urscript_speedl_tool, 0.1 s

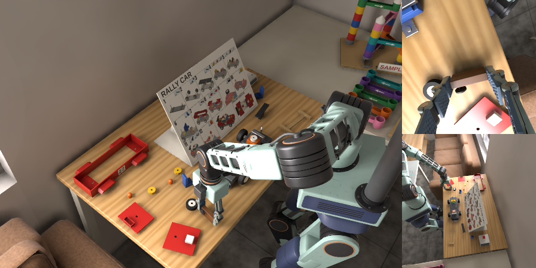R 38 1101 704, 0 100 0, 65 0 -76, 61. Base. Camera 1138, 1 73 69, 100 -1 0

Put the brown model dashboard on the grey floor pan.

speedl(in_tool([0.014, -0.002, -0.090, 0.00, 0.00, 0.00]), a=5)
rq_move(153)
set_base([0.000, 0.000, 0.00])
